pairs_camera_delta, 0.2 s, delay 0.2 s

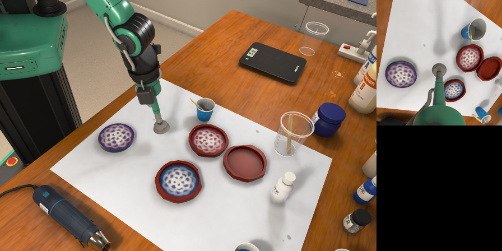R -72 7 744, 13 67 73, 99 -2 -16, 40. Camera 615, 6 -66 -75

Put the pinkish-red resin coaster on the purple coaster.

position x=+98 y=+6 z=+7 rotation rx=-1.1 ry=-2.7 rz=-1.4
